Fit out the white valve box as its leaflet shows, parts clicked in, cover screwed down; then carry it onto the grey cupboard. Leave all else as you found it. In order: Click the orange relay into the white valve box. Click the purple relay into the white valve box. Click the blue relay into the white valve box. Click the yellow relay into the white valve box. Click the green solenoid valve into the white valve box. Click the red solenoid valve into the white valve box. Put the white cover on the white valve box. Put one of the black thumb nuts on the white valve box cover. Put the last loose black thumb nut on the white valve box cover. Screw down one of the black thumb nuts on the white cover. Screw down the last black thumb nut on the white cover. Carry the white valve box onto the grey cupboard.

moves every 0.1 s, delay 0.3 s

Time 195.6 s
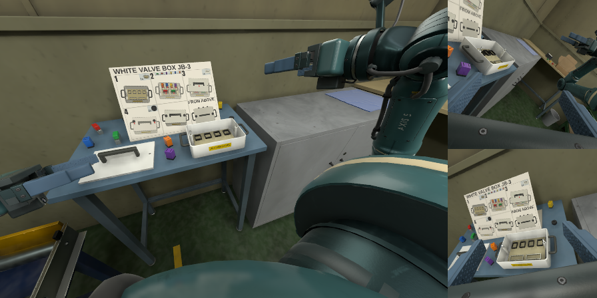C539 R537523347445530578583515553110e601574312 L437556304577506564560457432110e402601212 E467539

hold
R500497500 L500497500
R500490500e500490500 L500490500e500491500
R500482500e500482500 L500481500e500482500
R500476500e500476500 L500476500e500477500
R500477500e501476500 L500477500e499477500
R500480500e499481500 L500481500e501479499
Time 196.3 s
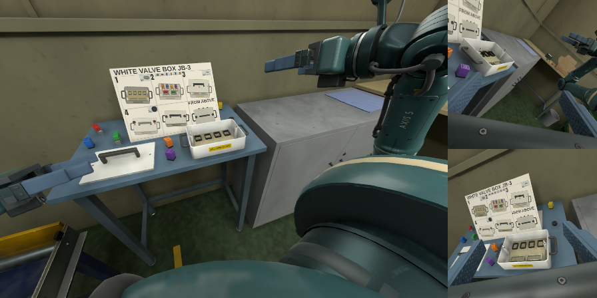C539 R537523347445530578583515553110e601574312 L437555304577506564560457432110e401602212 E467540

R500488500e498489499 L500488500e502486498
hold
hold
hold
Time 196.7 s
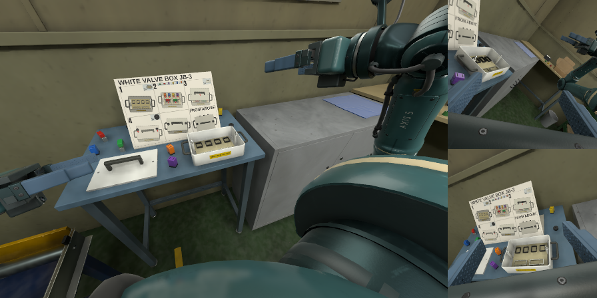C539 R537523347445530578583515553110e601574312 L437555304577506564560457432110e401602212 E467539

hold
hold
R494505505499498499500 L491504502498496503500
R486512510498496497500 L480509504496492507500
R472523517497493494500 L462515506493485513500
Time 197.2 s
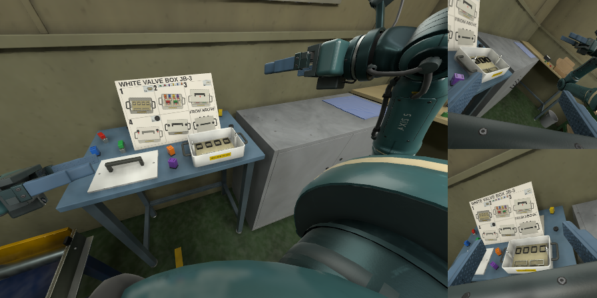C539 R537523347445530578583515553110e601574312 L437556304577506564560457433110e402601212 E467540

R459533521497490492500 L446519506490478518500
R449541522496487491500 L435518503488474521500
R445543520496487491500 L433515500488473521500e478474480
R457535515497490493500e511467504 L448509498491479516500
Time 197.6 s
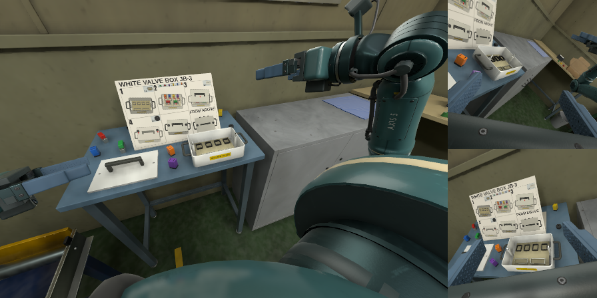C539 R531528351442534574581513557110e601574311 L429559305567517572571460443110e397598208 E467539

R472523509498494496500e509468503 L467504497494486510500
R479516505498496497500e507468504 L479502497496490506500
R481515504498496498500e502471505 L481501497496491505500
R482515505499496498500e495486508 L480501497496491506500
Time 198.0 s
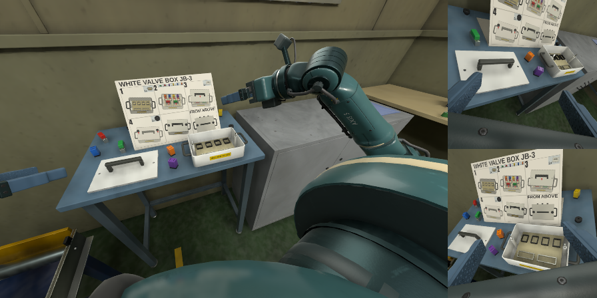C539 R511545359436546561572507570110e605565312 L404566306531544584595477477110e389588200 E467540

R480517507499497497500e480514518 L479502497496490507500
R469525510498496495500 L472503495494484508500
R460531513497496492500 L466502493492479509500
R464530515497498492500 L469502492493479507500
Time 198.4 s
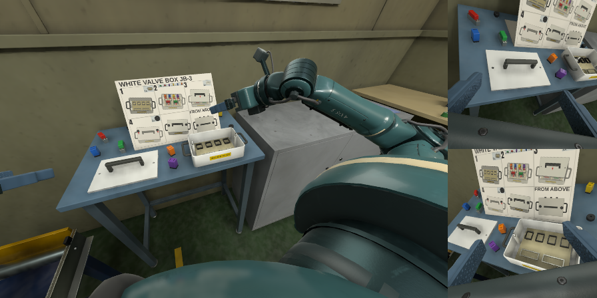C539 R503552362434550556568506573110e606554315 L395566304515551585598484492110e386584198 E467539

R474523515498500493500 L478501493495482505500
R486514512499502495500 L488500495497488503500
R494507509500502497500 L494500498498493502500
R498503504
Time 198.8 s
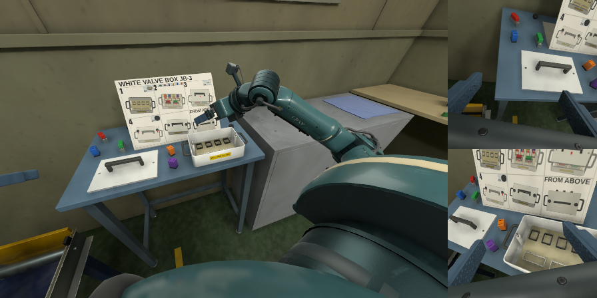C539 R488563366437558551565503576110e587568326 L382567302487559579598496519110e384579198 E467540

hold
L501500500500499500500
hold
L500500500500500500500
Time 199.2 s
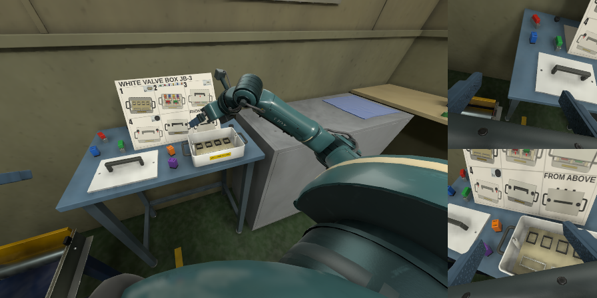C539 R484567370441562552566500575110e580571329 L379567300475561575595500531110e383579199 E467540

R499502501499500500493
R492506501497500497500
R483512500495501495482
R474517500494501493500
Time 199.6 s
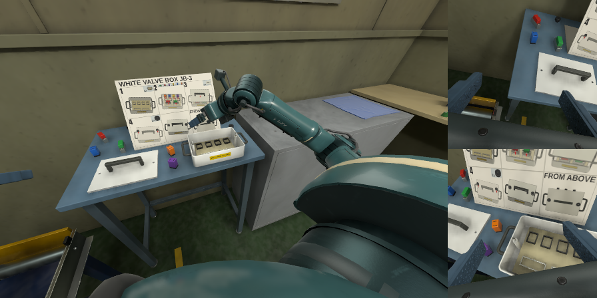C539 R484567370441561552566500575110e581571329 L379567300475561575595500532110e383579200 E467540

R469520500492501491485
R468521499491501490500
R467522499491502490485
R468522499491502490500
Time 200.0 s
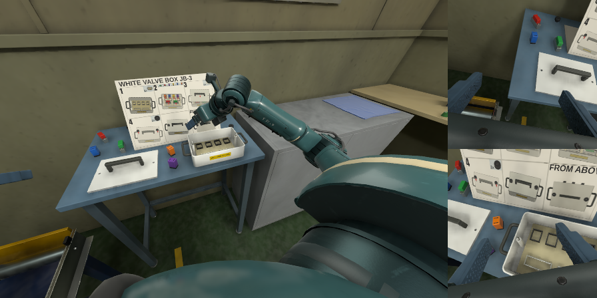C539 R478572370445568548567500575092e571572332 L379567300475561575595500532110e383579200 E467540

R468521499491501490485
R468521499491501490500
R469520499491501491489
R473517499492501492500
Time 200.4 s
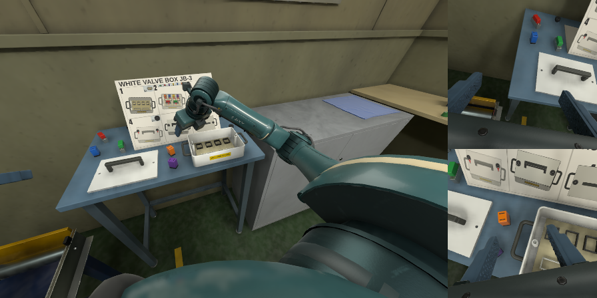C539 R464582370457582539568500573068e552572336 L379567300475561575595500532110e383579200 E467539

R480513499494501494500
R489507500
R496503500499500499500
hold
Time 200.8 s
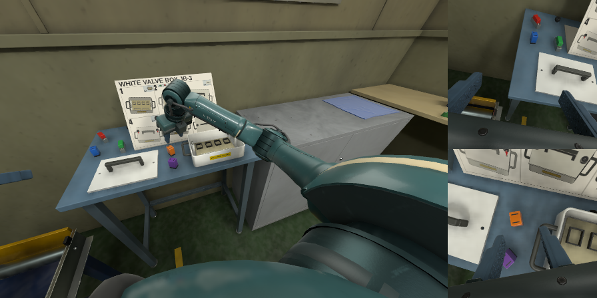C539 R450591369471592527569501572048e531569336 L379567300475561575595500532110e383579200 E467539

hold
R499501501501500500496
R497509503501501500500
R494518505500502500492
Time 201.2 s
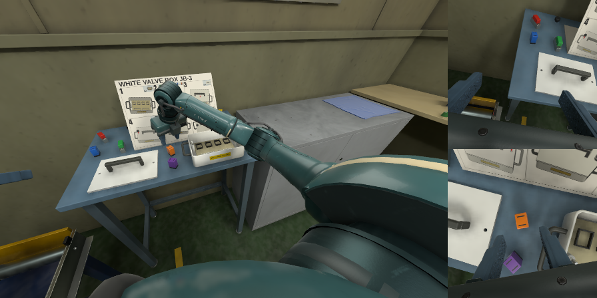C539 R448592369473593525569501572048e530568335 L379567300475561575595500532110e383579200 E467539

R493525507500502500500
R492527508500502500500
R492525508
R494521507
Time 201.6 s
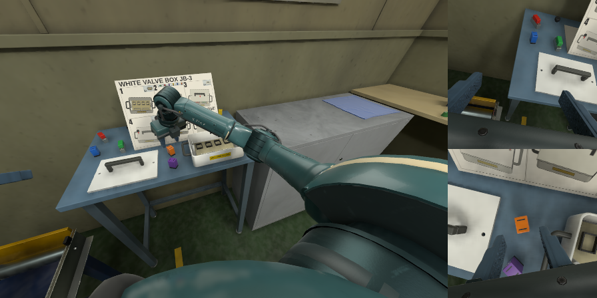C539 R447597371473593526571500571048e529570335 L379567300475561575595500532110e383579200 E467539

R496514504501500500500
R498508502
hold
hold
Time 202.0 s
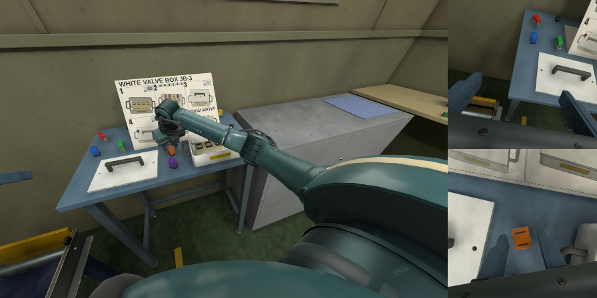C539 R444607374474593527572500570040e526572333 L379567300475561575595500532110e383579200 E467539

hold
R500500500500500500471
hold
hold
hold
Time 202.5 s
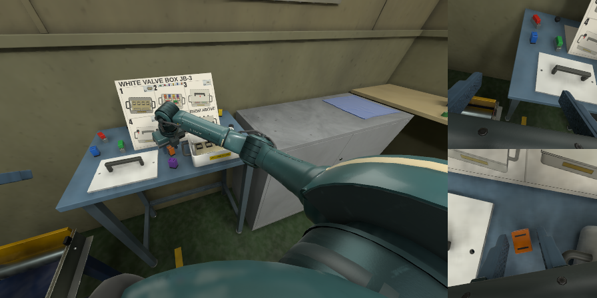C539 R443608374474593527572500570040e526573333 L379567300475561575595500532110e383579200 E467540

hold
hold
hold
hold
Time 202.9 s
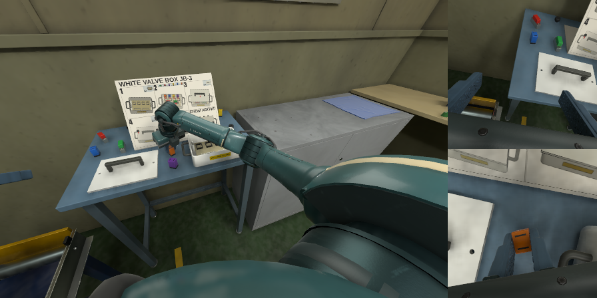C539 R443608374474593527572500570021e526573333 L379567300475561575595500532110e383579200 E467539

R500490500
R500479500
R500466500
R501459500500501500500
R506454502500503500500
R513457504500505500500
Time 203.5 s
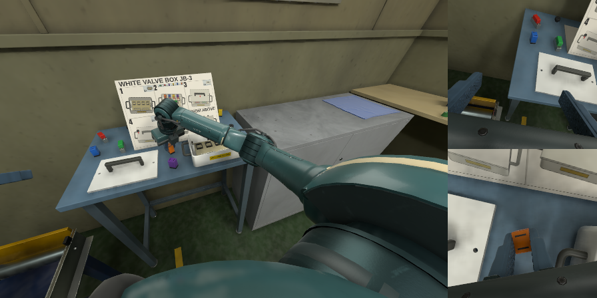C539 R443603374474593527572500570021e525569334 L379567300475561575595500532110e383579200 E467539

R528472508500511500500e513492506
R541488512499518500500e523503505
R549498515499521500500e530508504
R549501515500521500500e533503505
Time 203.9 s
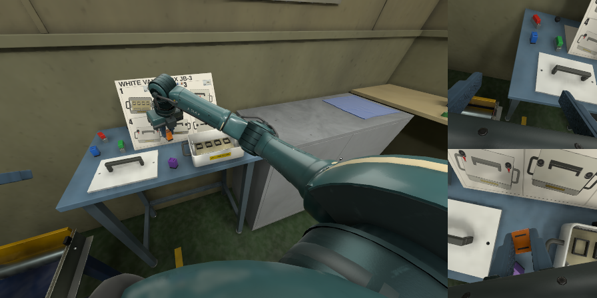C539 R446586375475592529574500567021e525563336 L379567300475561575595500532110e383579200 E467539

R541507513500518500500e533499504
R532513510500514500500
R518519505
R507521502500502500500
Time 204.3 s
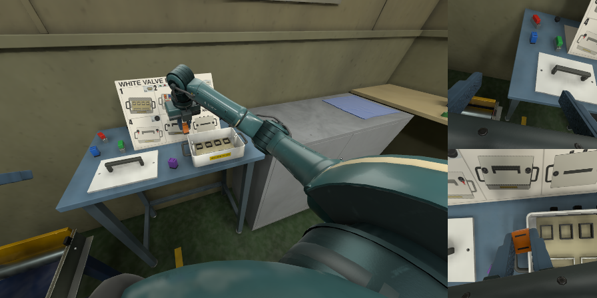C539 R465583381483592534590500544021e537564338 L379568300475561575595500532110e383579199 E467540

R501515500
hold
hold
hold
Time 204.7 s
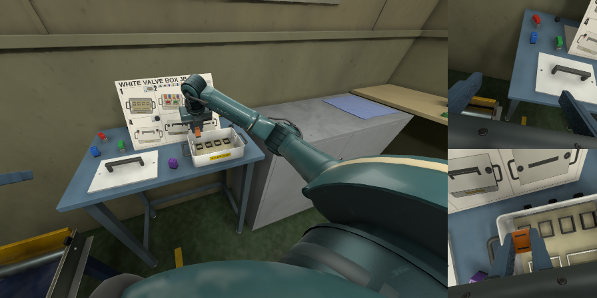C539 R473591384488593536595500533021e545567338 L379568300475561575595500532110e383579199 E467539

R499508501
R499516501
R499522501
R500522500
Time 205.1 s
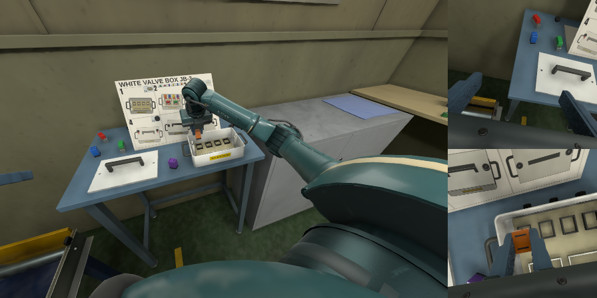C539 R474592383488593536595500533021e545568338 L379568300475561575595500532110e383579199 E467539

R500517500
R500512500
R500509500
R500509500
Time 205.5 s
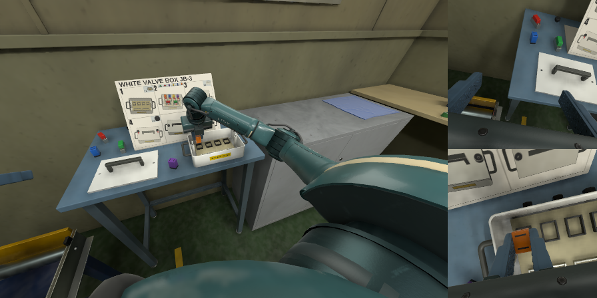C539 R473600384488593536595500532021e546571337 L379568300475561575595500532110e383579199 E467539

R500510500
R500512500
R500515500
R500517500
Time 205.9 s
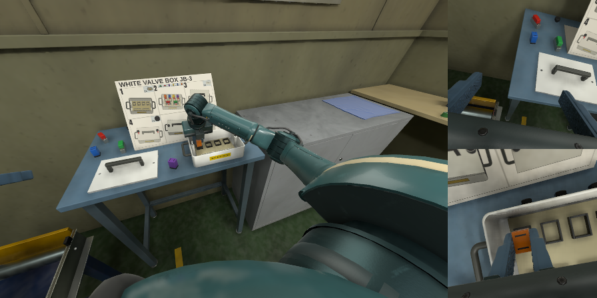C539 R473604384488592536595500532021e547573336 L379568300475561575595500532110e383579200 E467540

R500514500
R500514500498500499500
hold
hold
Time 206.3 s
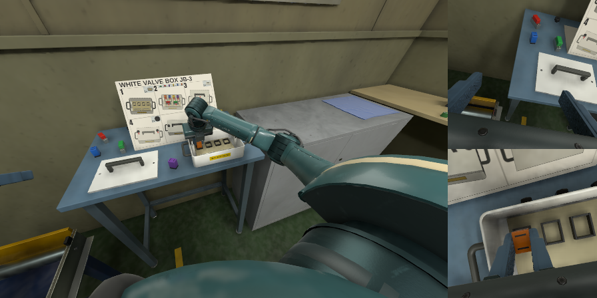C539 R473606384487592537595500532021e547574336 L379568301475561575595500532110e383579200 E467540

R500507500
R500500500
R500498499
R500498499499500500514
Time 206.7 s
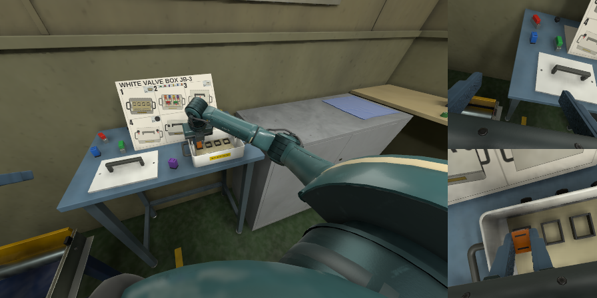C539 R473606384487592537595500532021e547574336 L379568301475561575595500532110e383579200 E467539

R500498499500500500509
R500499500
hold
hold
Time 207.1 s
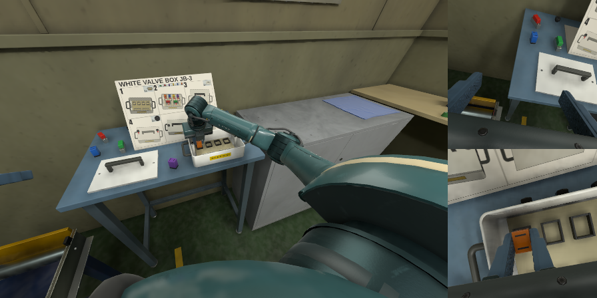C539 R473605384488593536595500532027e547573336 L379568300475561575595500532110e383579199 E467540

hold
R500499500
R500492500
R500482500
R500470500
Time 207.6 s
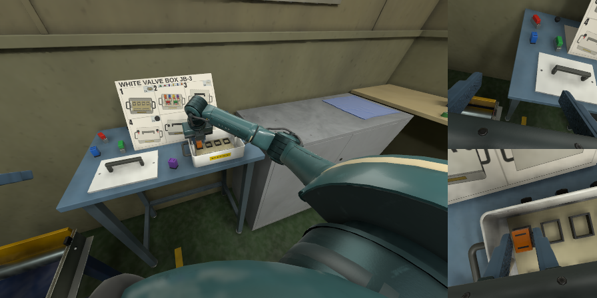C539 R473605384488593536595500532030e547573336 L379568300475561575595500532110e383579199 E467539

R501463499
R504459493
R508459487
R513465480e512483505
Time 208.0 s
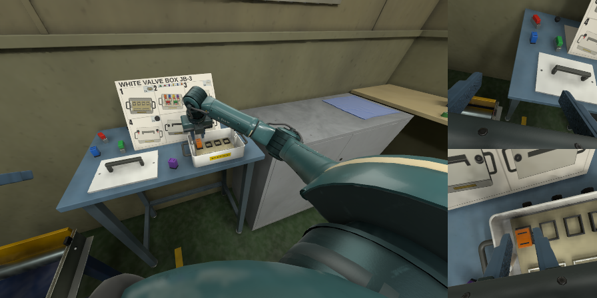C539 R473594384488593536595500532030e546568338 L379568300475561575595500532110e383579199 E467539

R516473475e520483504
R515481477e522483503
R512487483e517485502
R507494491e509491501
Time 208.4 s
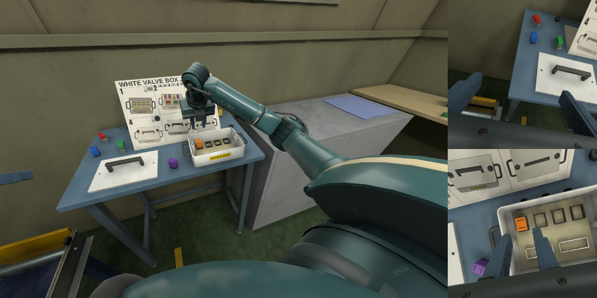C539 R477580377488592536595500533030e548563339 L379568300475561575595500532110e383579199 E467539

Re504497500
hold
hold
hold
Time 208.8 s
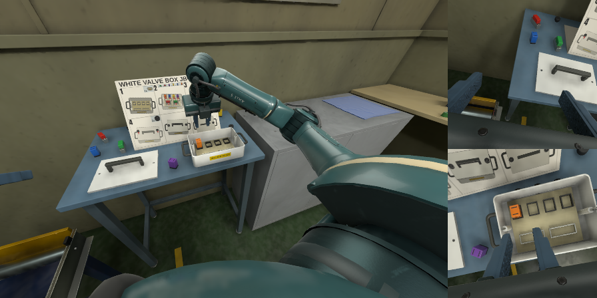C539 R482575371488592536595500532030e555557340 L379568300475561575595500532110e383579200 E467539

B501497501
R500500499 B504493503
R500500500 B507487506
B509482508
B511477510
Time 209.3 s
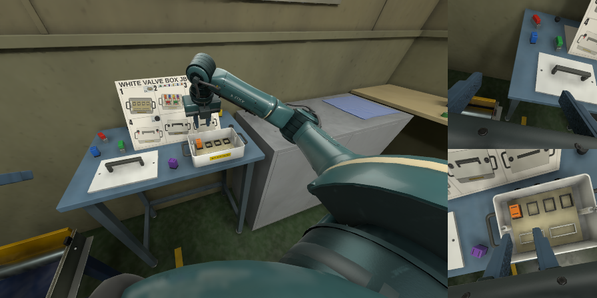C539 R482575371488593536595500532030e555557341 L379568301475561575595500532110e384579200 E467539

B513473512
B515470514
B517467515
B518465516
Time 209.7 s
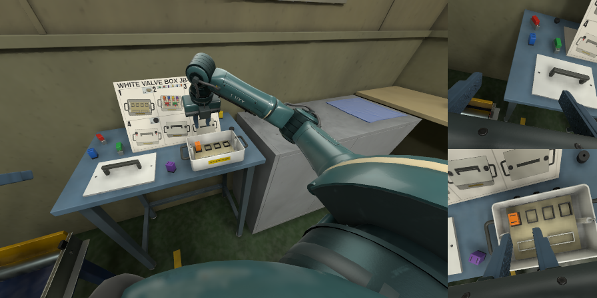C539 R482575371488593536595500532030e555557341 L379568300475561575595500532110e383579200 E467539

B519463517
B519462517
B519462517
B519464516
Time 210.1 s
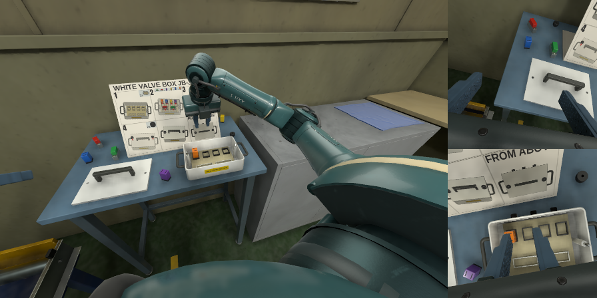C539 R482575371488593536595500532030e555557340 L379568300475561575595500532110e383579199 E467539

B518466515
B516468514
B515471514
B513475512
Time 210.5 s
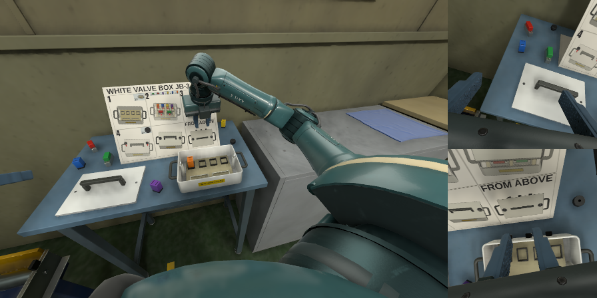C539 R481575371488593536595500532030e554557340 L379568300475561575595500532110e383579199 E467540

B511479509
B508484507
B505489505
B502494503
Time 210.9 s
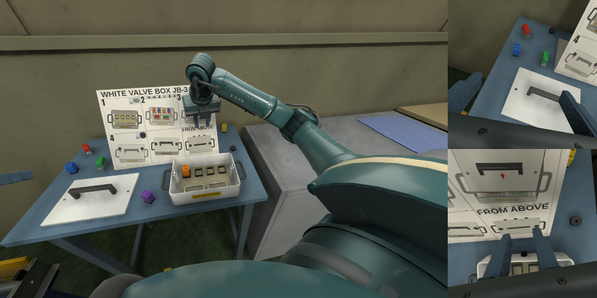C539 R481575371488593536595500532030e554557340 L379568300475561575595500532110e383579199 E467540

hold
hold
hold
hold
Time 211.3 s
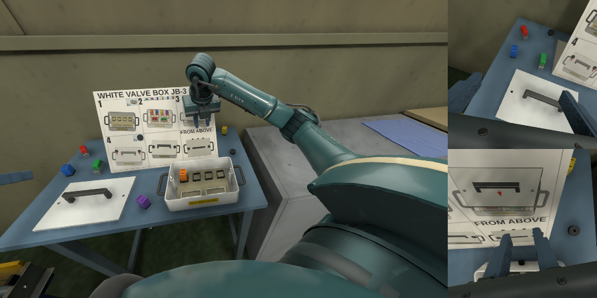C539 R481575371488593536595500533030e555557340 L379568300475561575595500532110e383579199 E467540

hold
E510501
E535502
E565504
E588506
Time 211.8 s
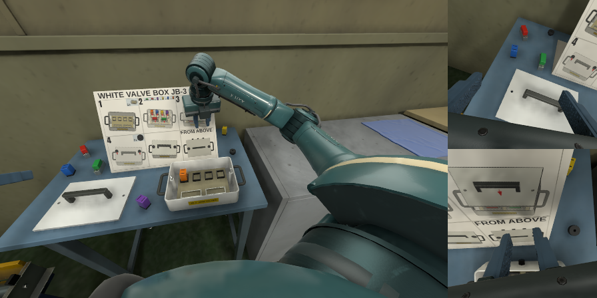C539 R481575371488593536595500533030e555557340 L379568300475561575595500532110e383579199 E467540

E591506
E571505
hold
hold
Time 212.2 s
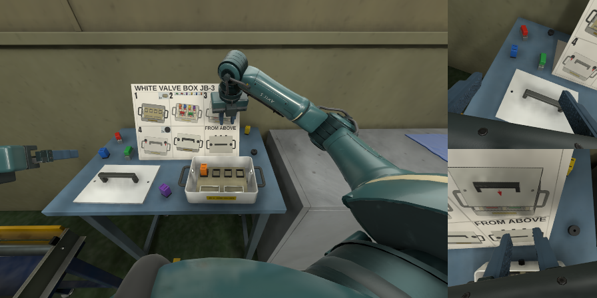C540 R512575373496593538599500512030e577557327 L396568325491561579599500511110e380578225 E479540

hold
hold
hold
hold
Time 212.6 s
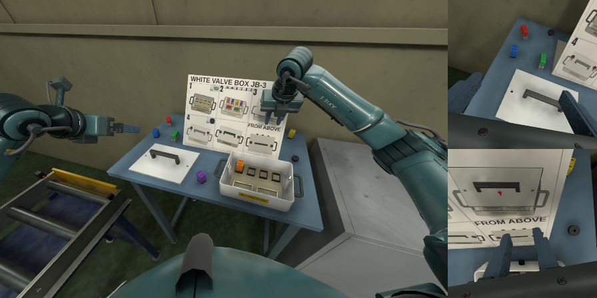C541 R546575367505593537599500488030e598556307 L423567348510561578599500487110e383578255 E493541

hold
R507501492502495500504e516497490 L511506495499504500494
R515502484505489500512e532496478 L523512489499508500483
R524503474508483501500e546496463 L536519483498513501500
R529504467509479501509e551498450 L543523480497516501485
